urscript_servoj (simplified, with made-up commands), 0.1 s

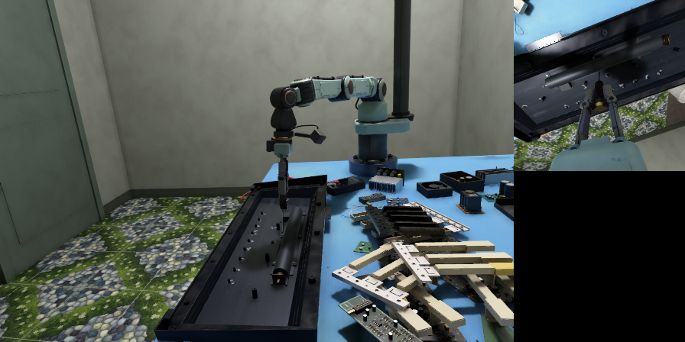R joints 24 78 5 17 23 76 48, 530 -249 130, 13 -6 -99, 99 -6 13, 14. Camera 1275 -125 391, -93 -23 -28, -21 97 -10
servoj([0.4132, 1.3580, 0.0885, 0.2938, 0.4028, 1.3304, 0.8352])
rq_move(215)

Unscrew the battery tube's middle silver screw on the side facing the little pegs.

servoj([0.4145, 1.3794, 0.0797, 0.2480, 0.3956, 1.3522, 1.5425])
rq_move(255)
